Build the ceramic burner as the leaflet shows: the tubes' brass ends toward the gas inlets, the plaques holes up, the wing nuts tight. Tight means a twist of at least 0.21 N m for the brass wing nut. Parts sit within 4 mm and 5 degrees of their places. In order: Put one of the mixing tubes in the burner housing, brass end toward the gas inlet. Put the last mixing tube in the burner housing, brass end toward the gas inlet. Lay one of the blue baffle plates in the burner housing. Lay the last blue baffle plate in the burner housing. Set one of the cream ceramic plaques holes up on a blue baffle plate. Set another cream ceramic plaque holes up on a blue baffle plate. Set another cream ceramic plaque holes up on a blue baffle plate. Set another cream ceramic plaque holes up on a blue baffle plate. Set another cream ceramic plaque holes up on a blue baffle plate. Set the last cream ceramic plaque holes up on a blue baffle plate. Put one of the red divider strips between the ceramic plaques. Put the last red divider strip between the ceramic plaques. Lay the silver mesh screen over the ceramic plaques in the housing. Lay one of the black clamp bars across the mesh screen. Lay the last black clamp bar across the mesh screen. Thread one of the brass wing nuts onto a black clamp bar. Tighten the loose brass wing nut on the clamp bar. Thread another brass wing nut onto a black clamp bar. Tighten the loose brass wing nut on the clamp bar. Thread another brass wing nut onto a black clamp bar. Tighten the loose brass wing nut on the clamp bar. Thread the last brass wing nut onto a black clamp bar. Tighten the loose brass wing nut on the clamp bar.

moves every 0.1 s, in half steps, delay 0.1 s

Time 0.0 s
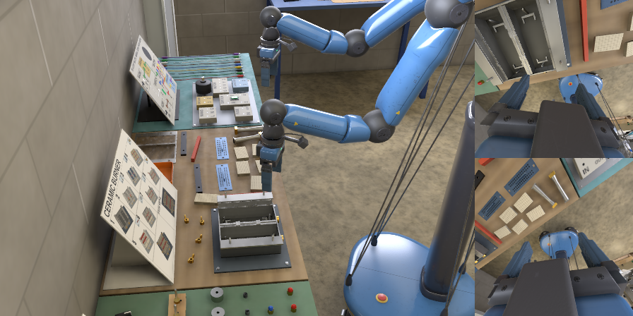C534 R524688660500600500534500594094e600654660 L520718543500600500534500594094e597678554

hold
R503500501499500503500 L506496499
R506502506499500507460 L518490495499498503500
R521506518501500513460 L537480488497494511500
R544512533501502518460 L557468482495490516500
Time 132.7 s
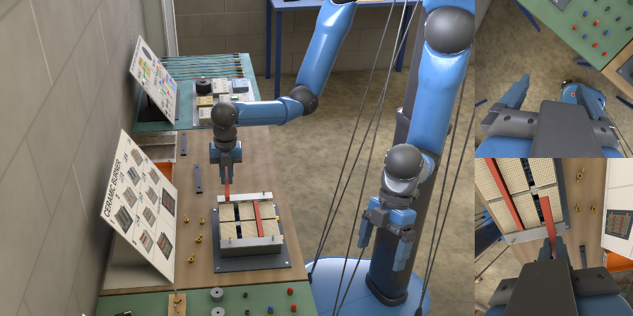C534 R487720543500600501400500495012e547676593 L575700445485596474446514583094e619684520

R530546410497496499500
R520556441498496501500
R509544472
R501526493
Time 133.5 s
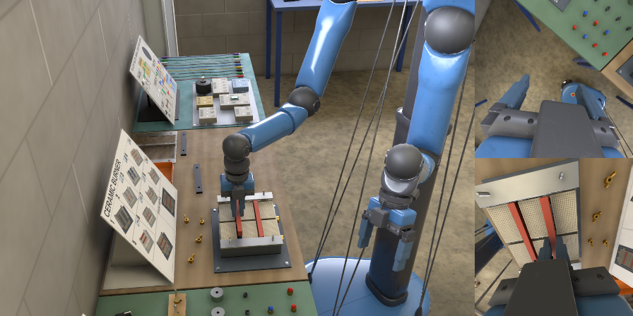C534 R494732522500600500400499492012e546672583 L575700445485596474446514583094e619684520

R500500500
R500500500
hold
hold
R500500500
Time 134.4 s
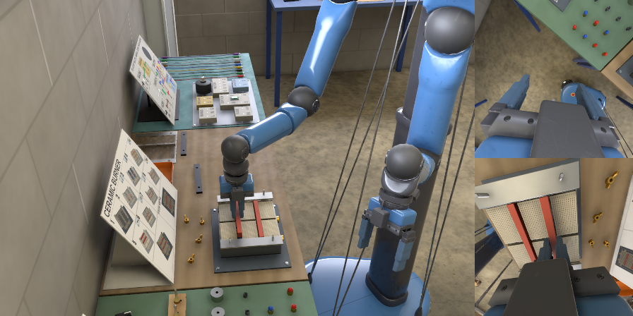C534 R493733521501600500400501492012e545671582 L575701445485596474446514583094e619684520

R501508502
R500508500
R500508500
R500508500
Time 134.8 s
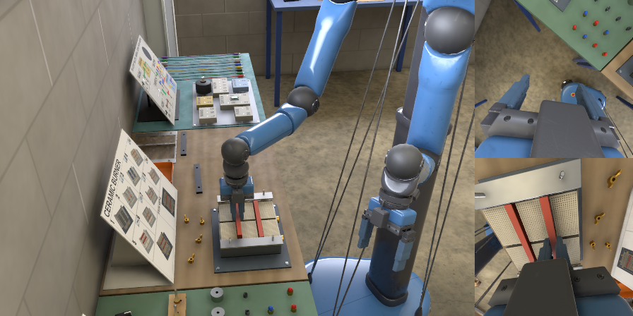C534 R493735521501600500400501492012e545671582 L575701445485596474446514583094e619684520

R500508500
R500508500
R500508500
R501506502
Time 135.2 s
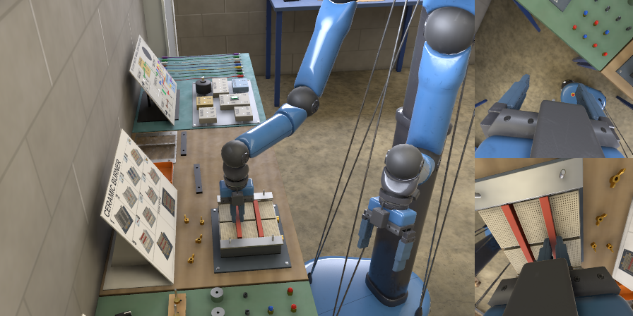C534 R493737521501600500400501492012e545671582 L575701445485596474446514583094e619684520

R501504502
hold
hold
R500500500500500500510
R500500500500500500508
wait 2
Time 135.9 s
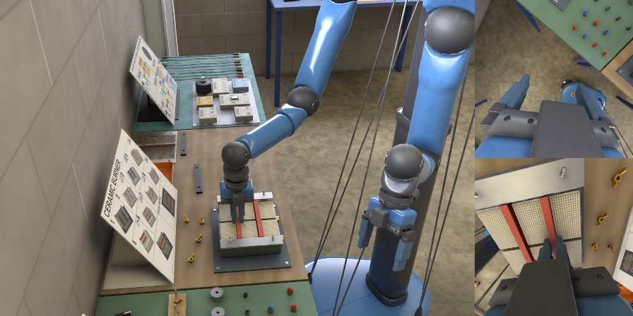C534 R493738522501600500400501492012e545671582 L575701445485596474446514583094e619684520

hold
hold
hold
hold
R500482500
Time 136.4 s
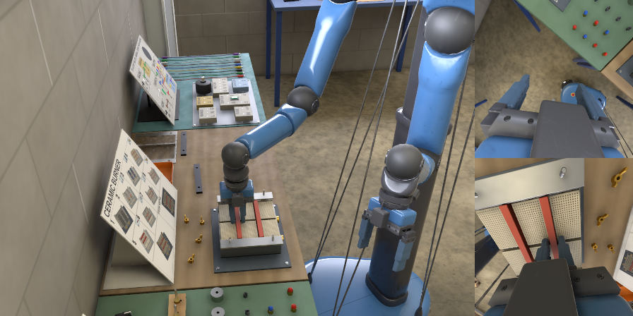C534 R493738522501600500400501492020e545671582 L575701445485596474446514583094e619684520

R498466505500504500503
R484452529500516500500
R469444559500530500500
R454456583500542500500
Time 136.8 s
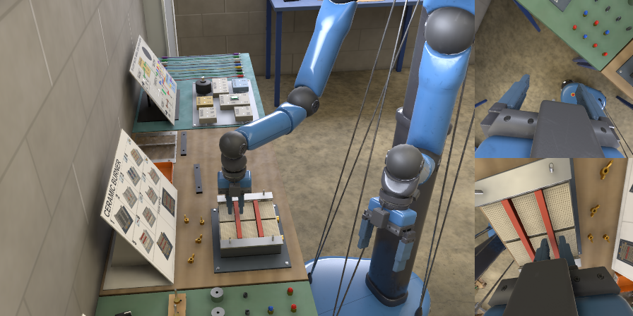C534 R491730526500600500400500501023e545672584 L575701445485596475446514583094e619684520

R445478602500548500500
R441494608500550500500
R441504608502552499500
R440506607503552501500
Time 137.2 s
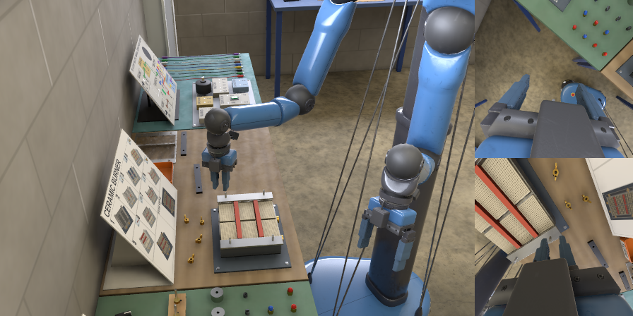C534 R479726548500600499407501537023e544675593 L575700445485596474446514583094e619684520

R441506608503552501500
R441506608501552502500
R440506609501552502500
R441506608500550500500
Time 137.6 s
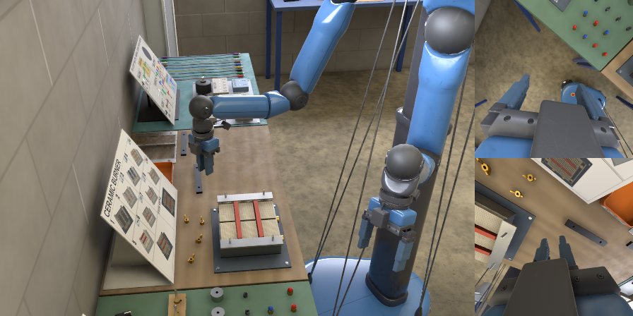C534 R466727573500600500429500571023e540676602 L575701445485596474446514583094e619684520

R440508607500552500500
R440512607501552502500
R444520605503550501500
R450534592503546501500
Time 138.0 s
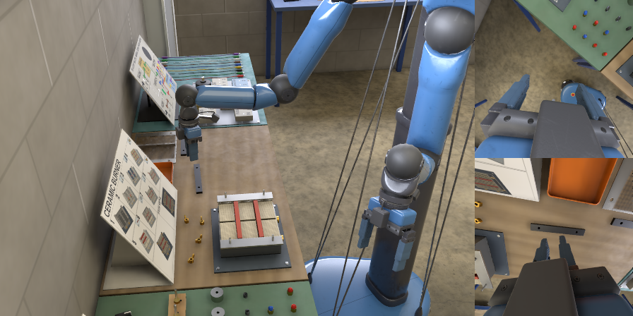C534 R453730597500600500462500593023e533673609 L575701445485596474446514583094e619684520

R459546573501542502500
R474544544501528502500
R489534518501514502500
R497518504
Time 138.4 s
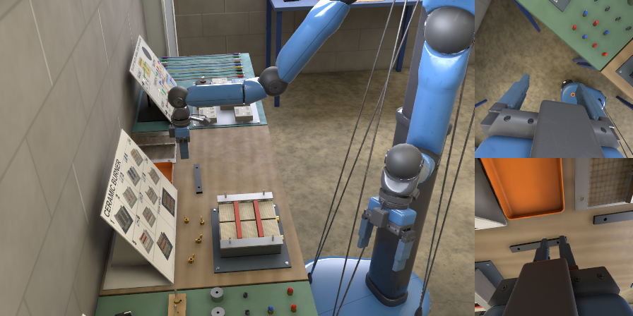C534 R445739611500600500488500599023e525668614 L575700445485596474446514583094e619684520

hold
R500500500500500500500
R500500500
hold
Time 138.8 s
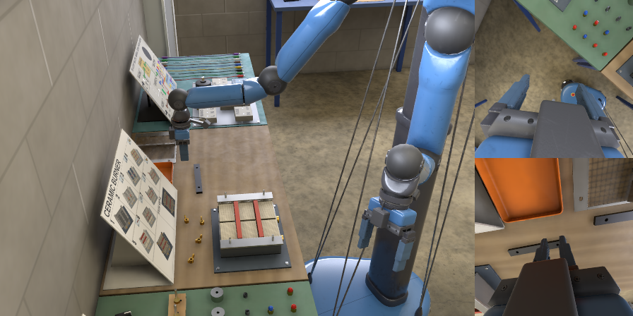C534 R445741611500600500490500599023e524668615 L575701445485596474446514583094e619684520

hold
B503493499
B508481498
B512467498
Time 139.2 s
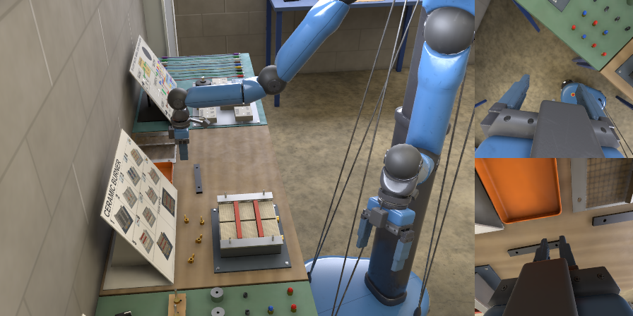C534 R444740612499600501490499599023e523668616 L574701446485596475446513583094e618684520

B516457497
B519449495
B521446495
B521446495
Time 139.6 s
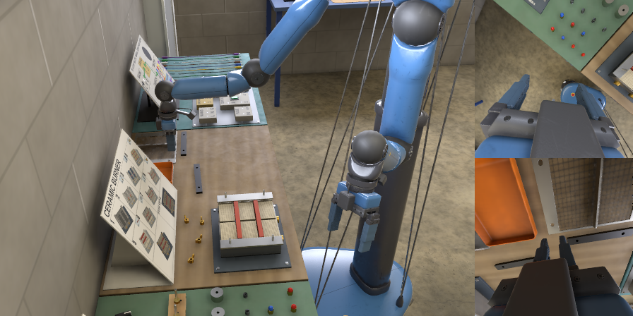C534 R429741631500600500491500600023e510668630 L557700463485596475447514584094e604684534

B520450495
B517457496
B513466498
B508478498
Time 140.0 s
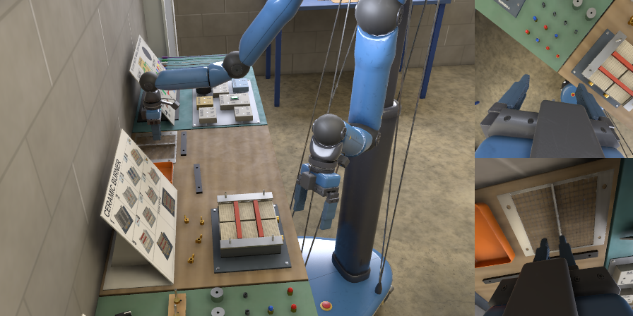C534 R414741649500600500492500600023e494668649 L539700480485596475448514584094e587684552

hold
hold
hold
hold
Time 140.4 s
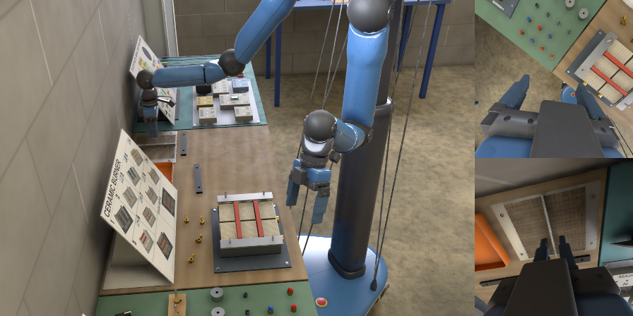C534 R412741653500600500493500600023e490668654 L536700483485596475448514584094e583684556

hold
hold
hold
hold
